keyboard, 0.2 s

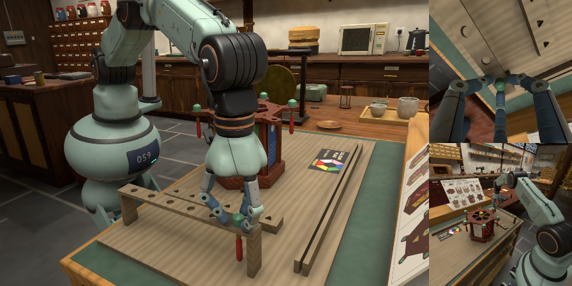R 22 295 426, 0 100 0, 100 0 -5, 30, tips 0 -23 147, 20 11 147, -20 11 146. Base. Camera 1212, -2 36 93, 100 6 0

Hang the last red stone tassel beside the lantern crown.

> x17 thumb 0 7 -1 index -8 -3 0 middle 7 -4 -1
